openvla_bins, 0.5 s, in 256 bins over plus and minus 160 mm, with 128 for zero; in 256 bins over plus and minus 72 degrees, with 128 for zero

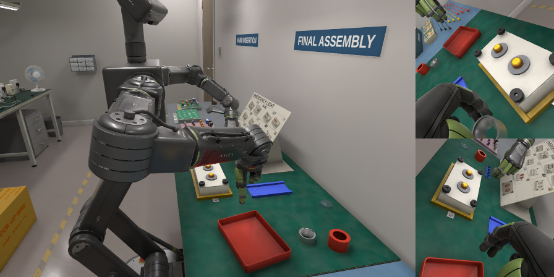R 98 153 732, 1 93 36, 9 -36 93, 61, tips 15 9 125, 23 84 126, 7 84 125, -10 40 66, -21 39 59. L 96 56 1155, 1 93 37, -2 -37 93, 39, tips 15 -19 124, 24 -73 125, 6 -74 125, -10 -40 62, -21 -39 56. Base. Camera 564, -1 -93 -37

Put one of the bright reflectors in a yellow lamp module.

128 128 128 128 128 128 161 128 128 128 128 128 128 128 128 128 128 128 128 128 128 128 72 138 68 128 101 118 65 128 128 128 128 128 128 128 128 128 128 127 125 127 127 126 128 128 128
